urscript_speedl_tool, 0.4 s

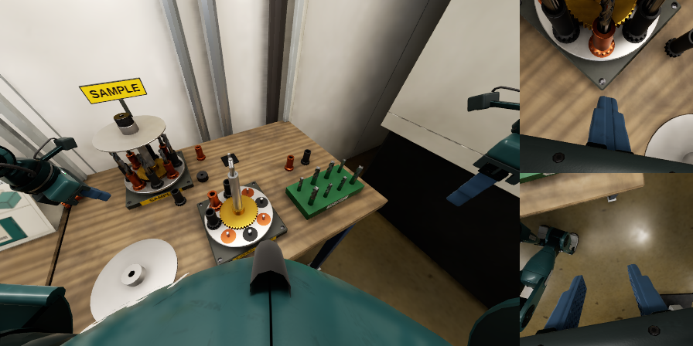R 380 254 196, 0 100 0, 88 0 47, 50. L -427 384 282, 19 93 33, 86 1 -51, 0. Base. Camera 487, 0 72 69, 100 0 0

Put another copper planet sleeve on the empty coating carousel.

speedl(in_tool([0.000, 0.000, 0.000, 0.00, 0.00, 0.00]), a=5) # right
rq_move(138) # right
speedl(in_tool([-0.018, -0.095, 0.016, 0.00, 0.00, 0.00]), a=5) # left
rq_move(167) # left
set_base([0.000, 0.000, 0.000])
